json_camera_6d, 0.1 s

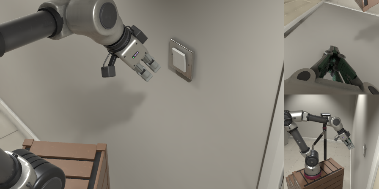R 17 -60 1155, 47 41 78, -58 -53 62, 0. Camera 1897, -1 -78 -63
{"arm": {"position": [0.017, -0.060, 1.155], "rotation": [-0.665, 0.746, 0.011, -0.579, -0.525, 0.624], "gripper": 0.000}}

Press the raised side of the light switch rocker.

{"arm": {"position": [0.038, -0.071, 1.179], "rotation": [-0.604, 0.797, 0.023, -0.628, -0.493, 0.602], "gripper": 0.000}}
